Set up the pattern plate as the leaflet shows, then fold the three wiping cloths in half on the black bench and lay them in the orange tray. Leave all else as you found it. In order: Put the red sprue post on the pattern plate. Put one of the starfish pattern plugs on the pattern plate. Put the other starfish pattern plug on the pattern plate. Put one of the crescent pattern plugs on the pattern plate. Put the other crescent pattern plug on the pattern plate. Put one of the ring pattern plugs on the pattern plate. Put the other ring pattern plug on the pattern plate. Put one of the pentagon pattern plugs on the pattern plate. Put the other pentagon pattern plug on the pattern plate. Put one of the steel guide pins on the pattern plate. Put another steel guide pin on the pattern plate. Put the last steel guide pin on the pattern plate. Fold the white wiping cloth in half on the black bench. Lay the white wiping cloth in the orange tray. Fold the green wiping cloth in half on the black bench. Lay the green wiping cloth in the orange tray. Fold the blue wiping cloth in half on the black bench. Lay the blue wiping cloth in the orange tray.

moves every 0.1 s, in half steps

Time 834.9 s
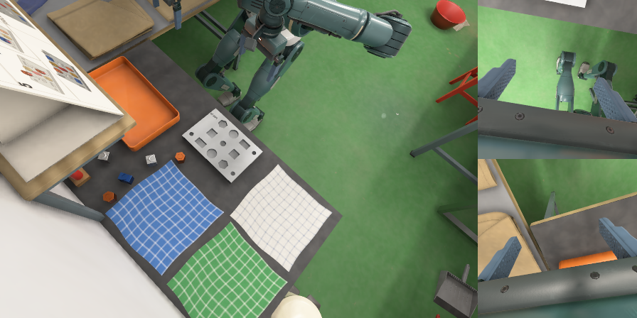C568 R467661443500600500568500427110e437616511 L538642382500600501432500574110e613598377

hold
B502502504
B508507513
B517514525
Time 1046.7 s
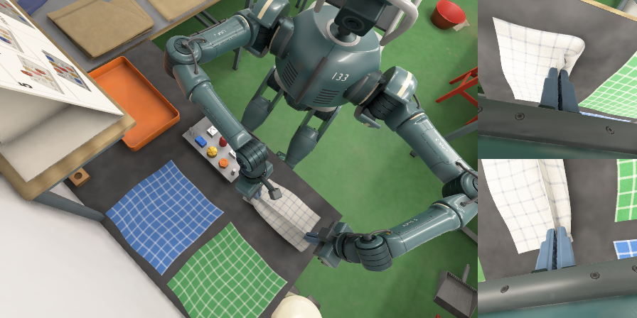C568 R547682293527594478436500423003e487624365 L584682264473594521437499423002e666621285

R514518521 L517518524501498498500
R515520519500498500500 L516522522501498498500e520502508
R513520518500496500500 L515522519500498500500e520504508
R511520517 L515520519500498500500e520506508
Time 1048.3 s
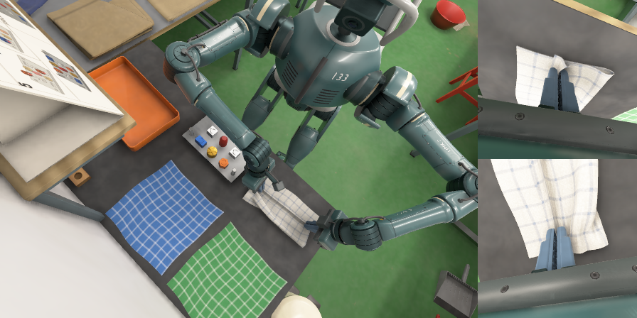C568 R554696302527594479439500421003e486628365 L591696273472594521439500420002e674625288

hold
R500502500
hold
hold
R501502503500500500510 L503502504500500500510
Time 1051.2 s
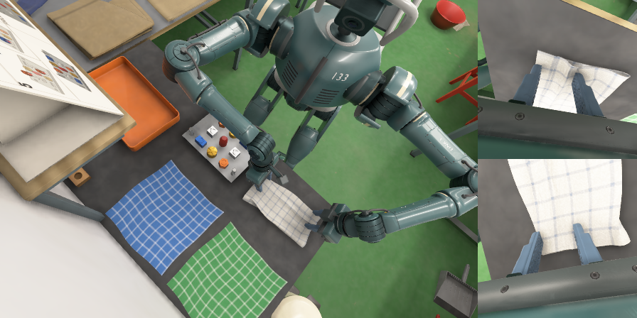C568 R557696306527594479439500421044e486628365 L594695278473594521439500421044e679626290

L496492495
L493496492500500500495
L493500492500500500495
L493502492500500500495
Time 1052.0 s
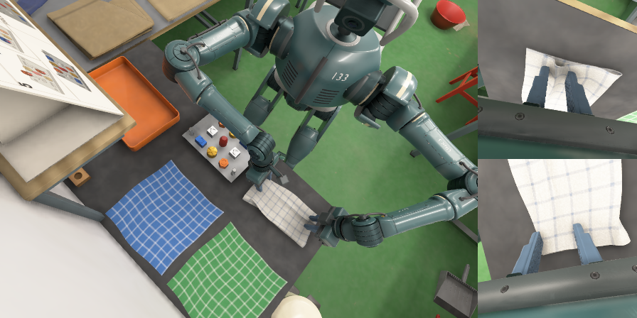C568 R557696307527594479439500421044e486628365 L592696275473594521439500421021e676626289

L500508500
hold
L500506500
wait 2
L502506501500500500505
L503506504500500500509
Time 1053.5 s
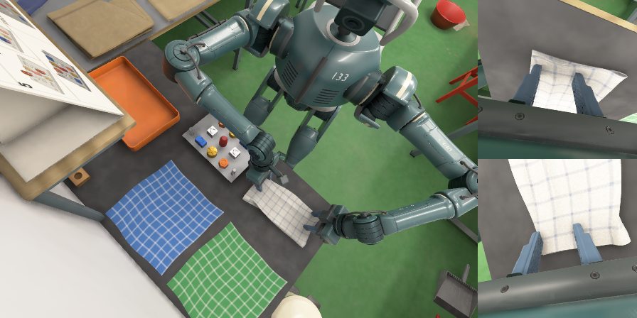C568 R557696307528594479439500421044e486628365 L593696277472594521439500421044e678626290

L505506507
L506506505
L504506505
hold
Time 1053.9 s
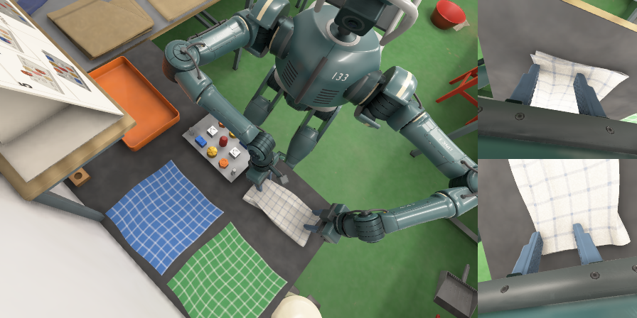C568 R557696307527594479439500421044e486628365 L594696278472594520439499420048e679627290

hold
R502498501 L503502504
R502492501 L503496504
R501484498 L502486501
R499476497 L500474500
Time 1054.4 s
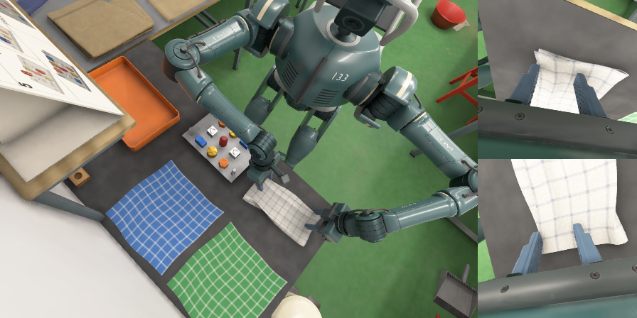C568 R557693307528594479439500421044e486627365 L594694278473594521439500421049e679626291

R497470496 L497468496
R495470493 L493470492e492482498
R485478477500502500500 L481476479500502500500
R475486465 L471482469
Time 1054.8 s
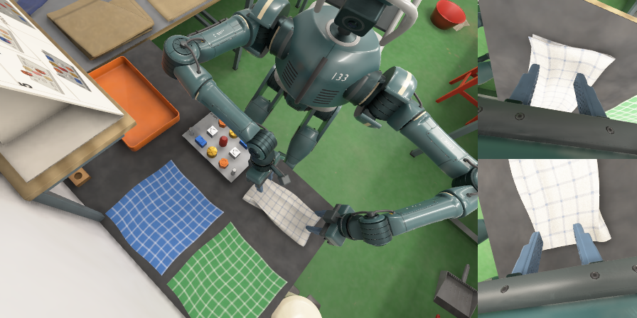C568 R555688303527594479438500421044e486624366 L591688275473594521439500421049e677623290

R474490459500502500500 L467490463500502500500
R474492459 L467492460500502500500
R474492459500504500500 L468490461500504500500
R475492462 L470492467500504500495
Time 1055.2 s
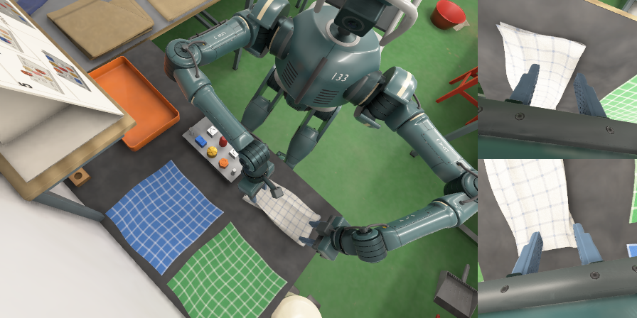C568 R549686294527594479437500422044e487625364 L584686266474594522437500423049e668622286

R482494473 L477494475
R490498484 L486496484
R496498491 L495498493
hold
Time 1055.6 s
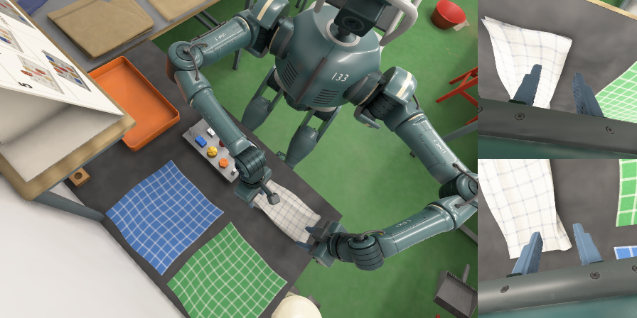C568 R547685291527594479437500422044e488626363 L581685263474594522436500423044e663621284

R500500500
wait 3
R500506500 L500506500
R499510502 L500512500501500498500
R501520503503500499500 L501520503503500499500
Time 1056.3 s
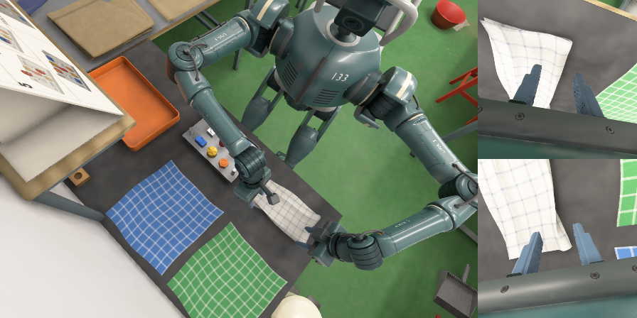C568 R547686291527594478437500422044e488627363 L582687263474594522437500423044e663622284

R503526504504502497500 L500526504503500499500
R504528505 L500528504504500497500
R503528504503500499500 L501526503
R501522503e501508498 L501520503501500498500
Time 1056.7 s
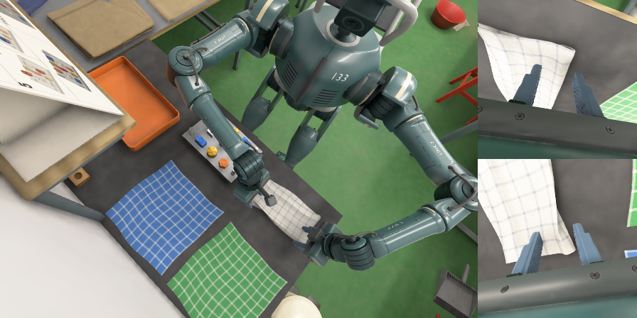C568 R547692292528594480436503423044e488630362 L582692264475594524436503423044e662624283

R500514500501500498500e500502500 L502516501
R500510500 L500512500
R500510500 L500512500
R500510500 L500510500
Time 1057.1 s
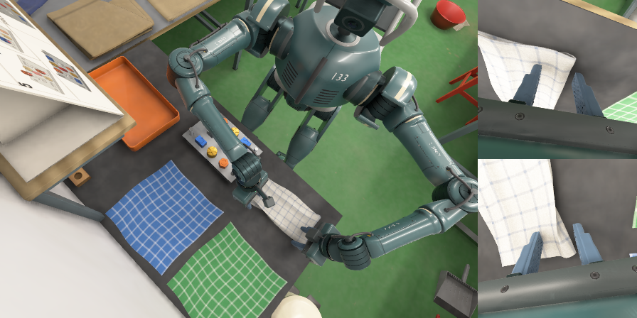C568 R548695292529594481436504423044e488631362 L582695264476594524437503423044e661625283

R500510500 L500510500
R500508500 L500508500
hold
L500502500
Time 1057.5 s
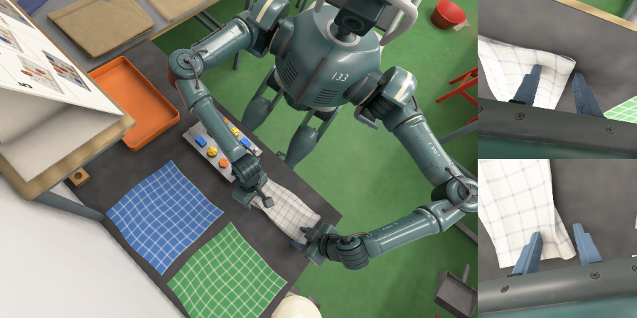C568 R547696292529594481436504423044e488631362 L582697264476594524437503423044e661626283

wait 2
R502504501500500500495 L501502503500500500495
R503504504 L503502504
R504502505 L503502504500500500495
R503504504500500500495 L503502504e502496501
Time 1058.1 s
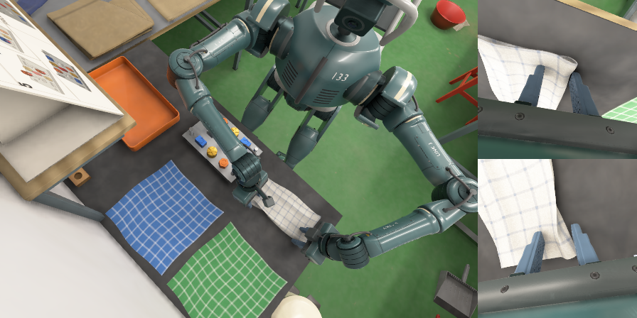C568 R548696292529594481436504423039e488631362 L582697265476594524436503423036e662626283

R504504505 L503502504500500500495e504494502
R503504504499500502495 L503502504e504496502
R504504505 L503502504500500500495
R503504504500500500495 L503502504
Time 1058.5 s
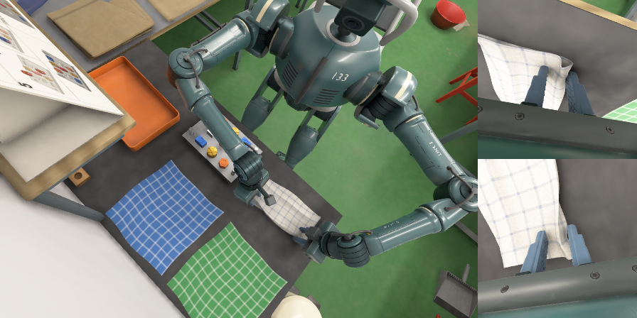C568 R549696293528594480436503423029e488631362 L583697266476594524436504423026e662625283

R503504504 L503502504500500500495
R503504504500500500495 L504502505
L504502502499500502495
R501504503500500500495 L503502504
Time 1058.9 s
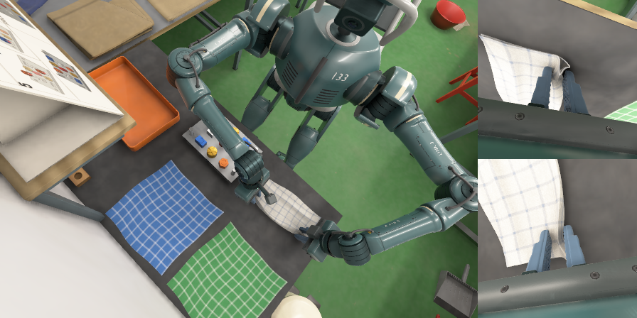C568 R549696294529594481436504423019e488631363 L584697267476594524436503423016e663625283

R504504505 L503504504500500500495
R503504504500500500496 L503504504
R504504505 L504504502500500500497
R503504504502500501497 L504504505
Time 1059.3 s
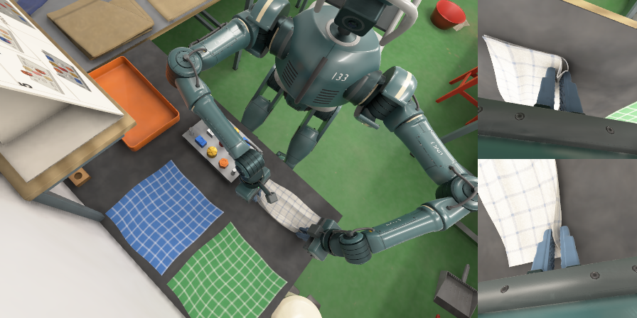C568 R550696295529594480437504423010e488631363 L584697267475594524436503423007e664625284

R504504505 L503504504500500500497
R504504505500500500497 L504504505
R503504504500500500500
hold
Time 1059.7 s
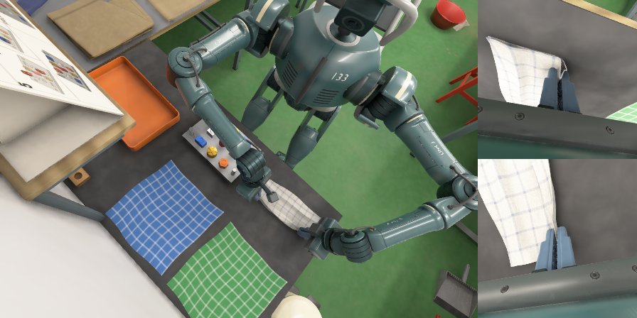C568 R551696295529594480436503423003e488631363 L585697268475594524436503423003e665625284

L501504503501500498497
hold
R501504503502500501505
L502504501500500500505
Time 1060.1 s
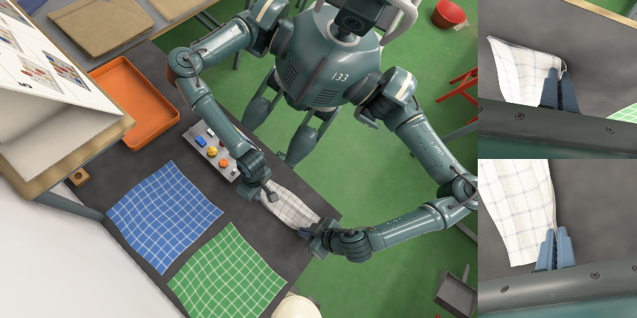C568 R551696295528594480436503423003e488630363 L585697268476594524437503423002e665625284

hold
hold
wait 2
R502500505 L502500501
R502494505 L501494503
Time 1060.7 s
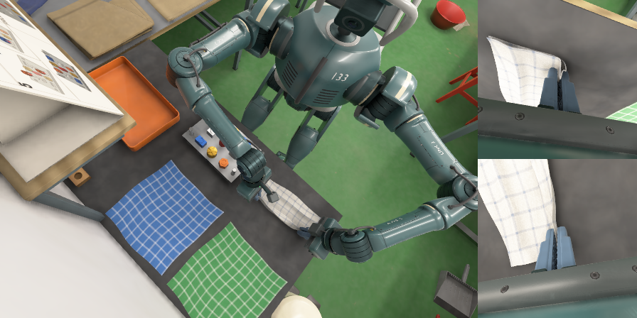C568 R551696295528594481436503423003e488630363 L585697268475594524437503423003e665625284

R503482504499500502500 L503482504500500500500
R503470504 L503470504499500502500
R503464504497500501500 L503464504496500503500
R503464504497500501500 L503464504
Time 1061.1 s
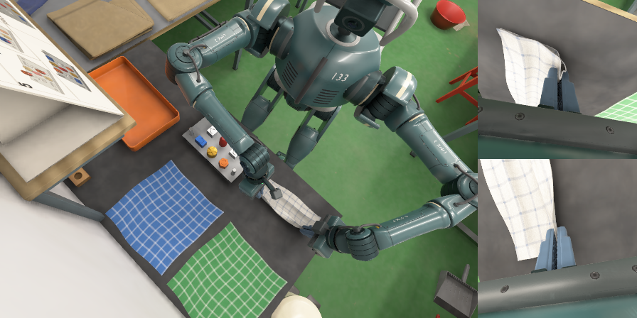C568 R551690296528594480436502423003e487627364 L585691269474594523437502423003e668623285

R503460504 L503460504
R503456504499500502500 L501456503499500502500
R498452504 L498452504
R495448504 L495448504e502478505
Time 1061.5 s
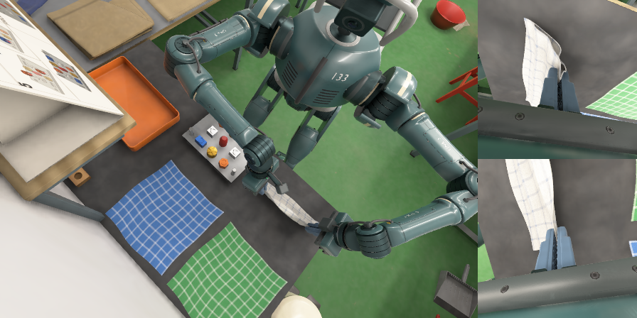C568 R552681297526594479436500423003e487622365 L586681270474594522437500423003e669621286

R494444503 L493444505e495472504
R492442503 L493442505
R492440503 L492440503
R491442504 L492442503
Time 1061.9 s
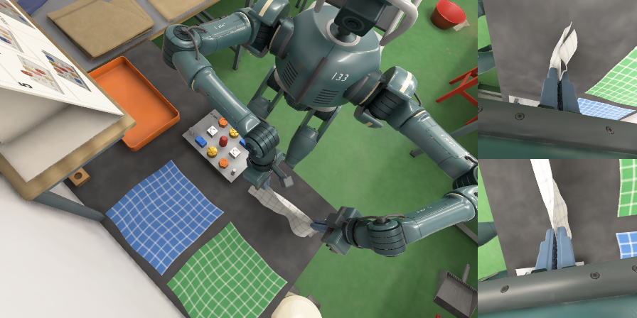C568 R550668298526594479436500423003e487616367 L584668271474594522437500423003e668615287

R491440504 L491440504
R492440503 L491440504
R492444503e503470511 L492444503
R494450503 L494450503
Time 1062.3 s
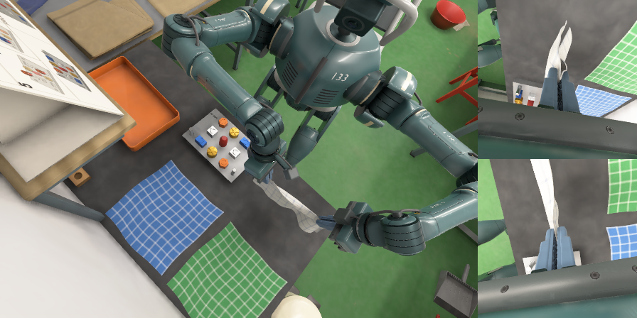C568 R548655299526594479436500423003e487610369 L582655271474594522437500423003e666611288

R495464502 L495462502
R496478500 L496478500
R498490499 L497492501
L500498500
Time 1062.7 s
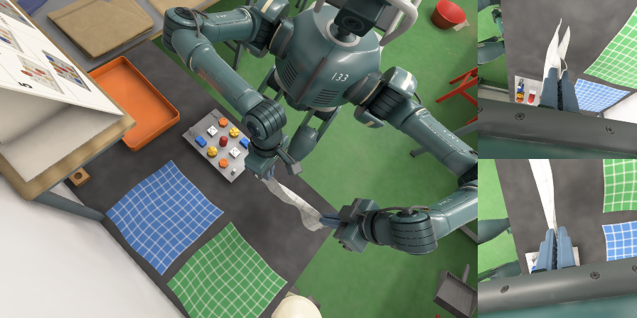C568 R547649299526594479436500423003e488608370 L581650272474594522437500423003e665609288

hold
hold
hold
hold
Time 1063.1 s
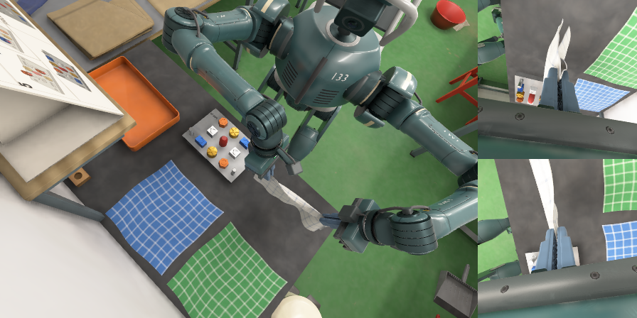C568 R547649299526594479436500423003e488608370 L581650272474594522437500423003e665609288

hold
hold
hold
hold
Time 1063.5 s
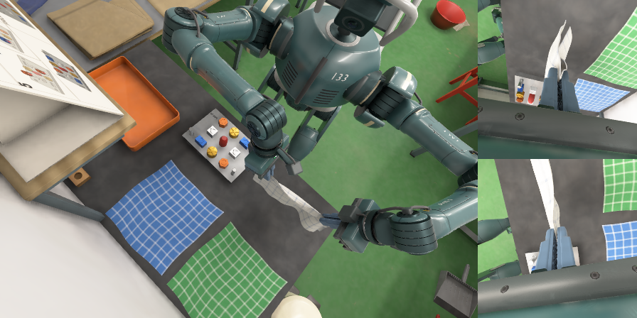C568 R547649299526594479436500423003e488608370 L581650272474594522437500423003e665609288

hold
hold
hold
hold
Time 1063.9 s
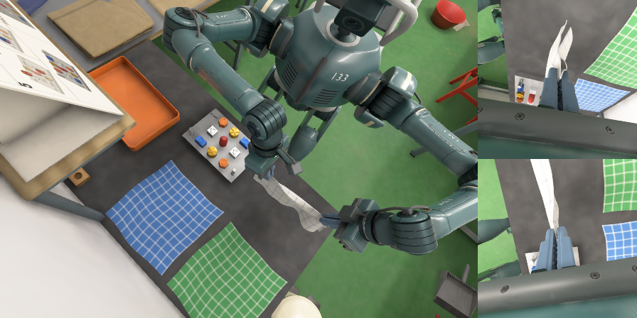C568 R547649299526594479436500423003e488608370 L581650272474594522437500423003e665609288

hold
hold
hold
hold
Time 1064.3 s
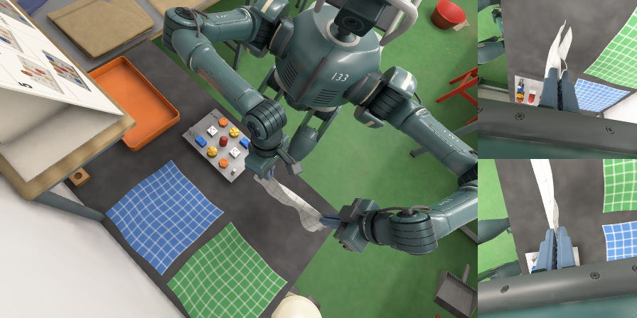C568 R547649299526594479436500423003e488608370 L581650272474594522437500423003e665609288

hold
hold
B500498500
B500495499
R499500502 B499490497
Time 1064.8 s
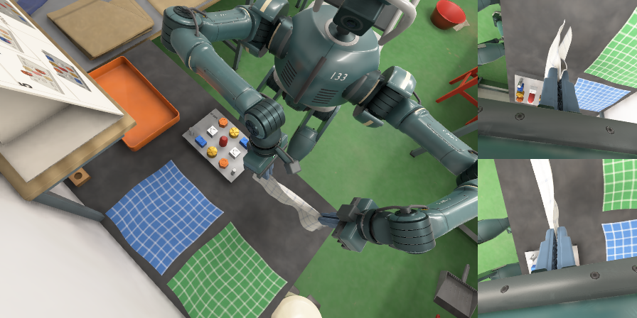C568 R546649300526594479436500423003e487608370 L580650272474594522436500423003e664609288

B499485496
B499480495
B499476494
B498473493
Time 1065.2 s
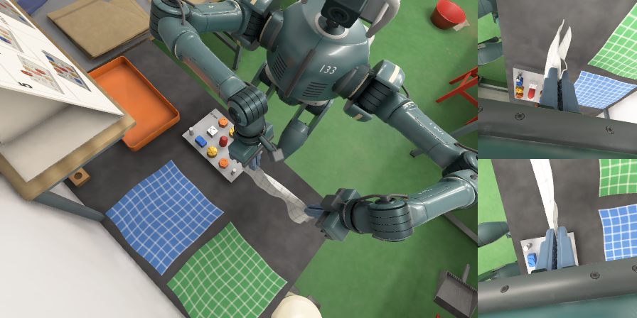C568 R537649306526594478435500424003e480608377 L570650278474594523435500424003e655609292

B498470492
B498468491
B498466491
B497464491
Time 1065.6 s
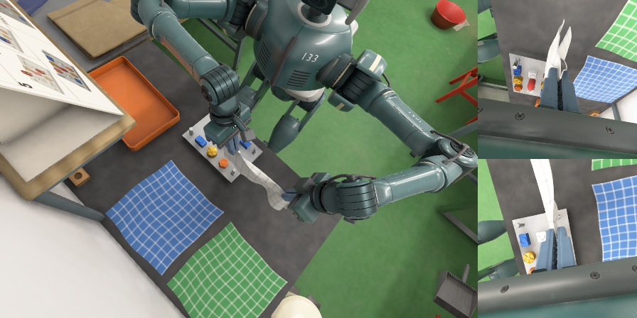C568 R522649317525594478433500426003e468608389 L555650288475594523433500426003e641609299

B497464490
B498464490
L500500500 B498465491
B498467492
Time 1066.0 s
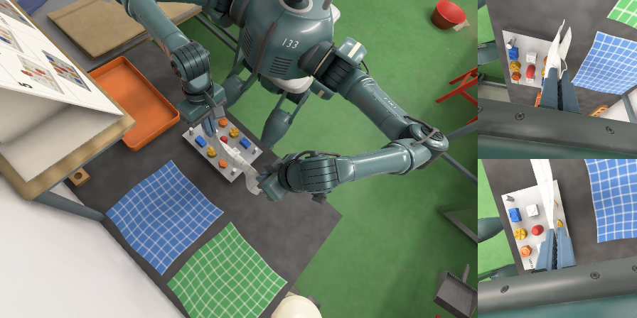C568 R507649329525594477431500428003e455608402 L539650299476594524431501428003e625609308

L502500501499500502500 B498469492
B498472492
B499476493
B499480495
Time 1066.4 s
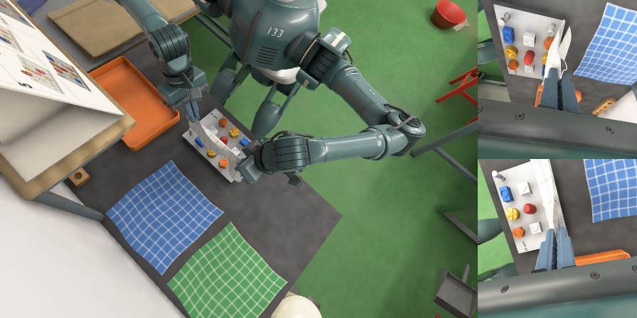C568 R496649338524594476429500430003e445608413 L527650307476594524429500429003e614609315

L501500498 B499484496
B499488497
B500493498
hold
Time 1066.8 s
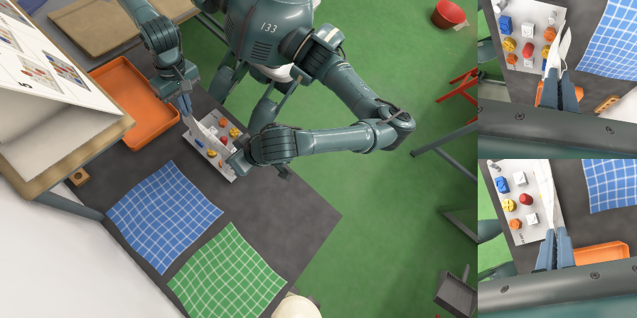C568 R492649341524594476428500430003e440608418 L523650311476594524429500430003e608609318

hold
hold
hold
hold
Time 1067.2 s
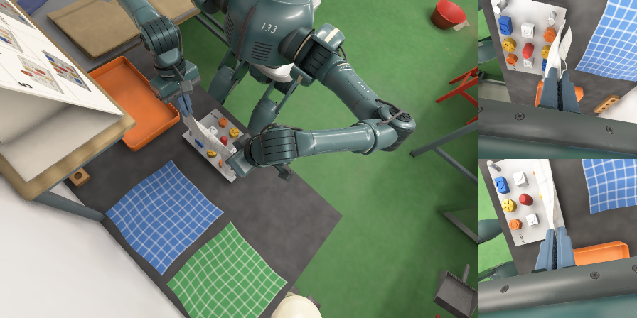C568 R492649341524594476428500430003e440608418 L523650310476594524429500430003e608609318

hold
hold
R491500509 L491500509
R481500519 L481500519
R466502534 L466500534
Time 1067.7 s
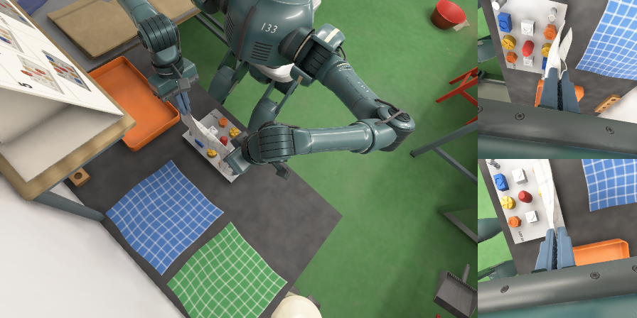C568 R490649343524594476428500430003e439608420 L521650312476594524429500430003e607609317

R455502549 L453502548
R444502557 L442502556
R441502562 L438502558e450478501
R441504562 L440502559
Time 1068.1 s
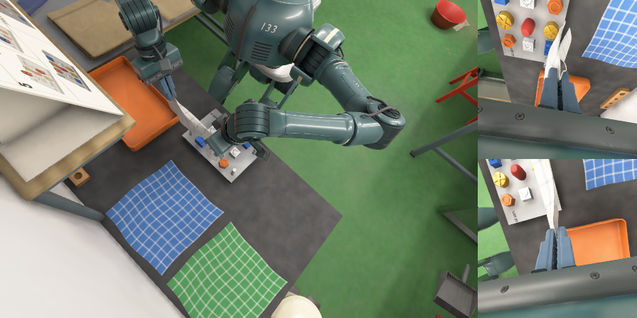C568 R478650355524594476428500430003e431611434 L509650324476594524429500430003e597605317

R439504561 L440502559
R440504559 L440502559
R441502562e482512574 L440502559
R441502562e487512572 L440502559
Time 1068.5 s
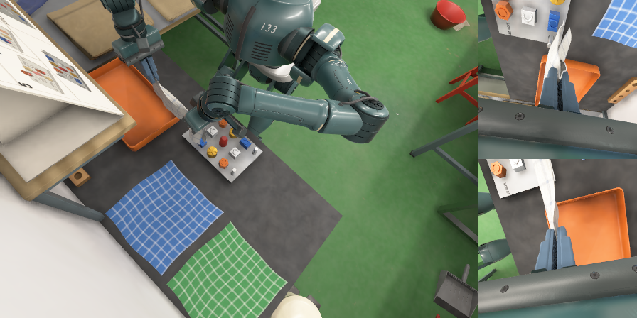C568 R465650369524594476428500430003e425615450 L496651338476594524429500430003e585602318

R441502562e491516574 L440502559
R441504562 L440502559
R442504560 L439502561e436484523
R442504560 L440502559e436484528
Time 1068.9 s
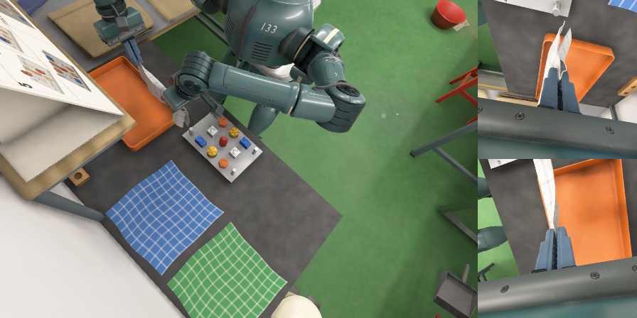C568 R452651382524594476428500430003e424619467 L483651351476594525429500430003e570598323

R443506558 L444504557
R448512552 L448512552
R454522546 L455522544
R464532535 L463532533
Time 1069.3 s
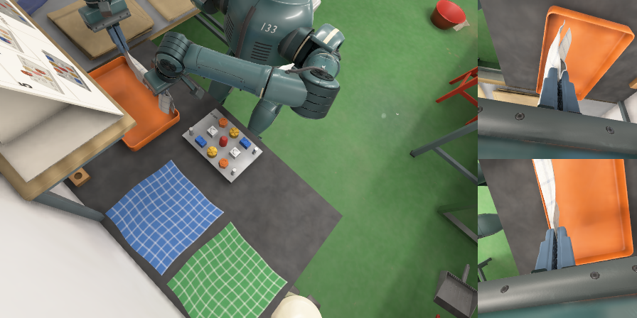C568 R441654394524594476429500430003e425624479 L471654363476594524429500430003e557598328

R473540526 L471540526
R478542520 L479542519
R483540516 L484540514
R488530510 L488530510
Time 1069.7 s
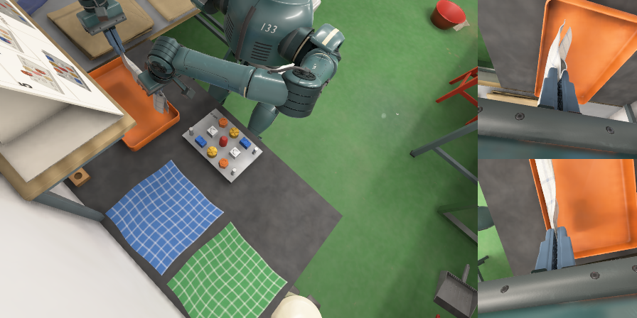C568 R436663399524594476429500430003e426628485 L466663368476594525429500430003e550602330

R492518507499500502500 L493518505
R496508503 L496508503
hold
hold
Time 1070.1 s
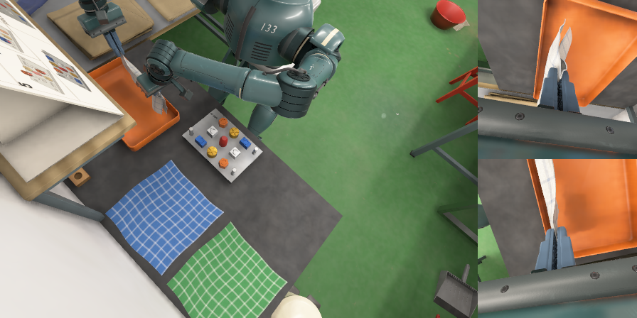C568 R435665400524594476429500430003e427629487 L465666369476594525429500430003e549603330

hold
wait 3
R498506499 L498506499
R494512499 L496512498
R490522497 L491522495
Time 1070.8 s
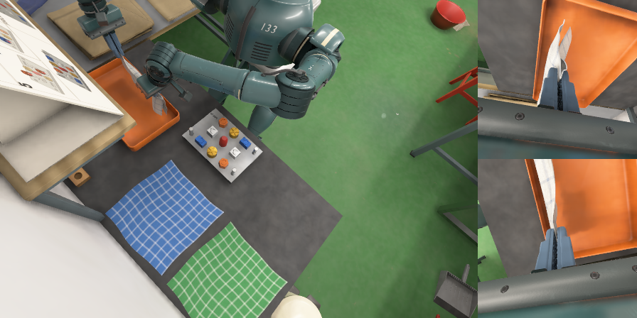C568 R434667399523594475429500430003e427629487 L464668368476594525429500430003e548604330

R487530495 L488530494
R484534492503500499500 L485534490
R483534489e496498487 L484534487501500498500
R482532486504500497500 L483532485504500497500
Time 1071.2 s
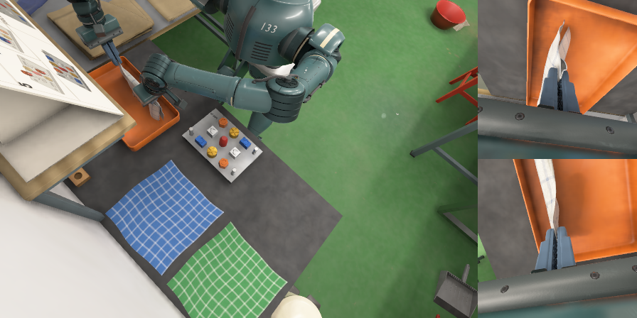C568 R430674397524594477429501430003e426630485 L461675366477594526429502430003e545608330

R481530484 L483530485505500496500
R481532484504500497500 L482530482503500495500
R481528484505500496500 L482528482502500496500
R482528482505500496500 L482528482504500497500
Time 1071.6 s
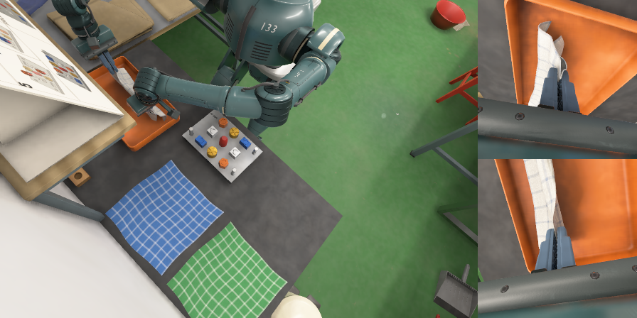C568 R426681393528594480429506430003e424631479 L457681362480594528429506430003e541615331

R482528482504500497500 L483530480505500496500
R482528482504500497500 L482528482505500496500
R481526484504502497500 L484526483504500497500
R483524485504500497500 L486524484502500496500
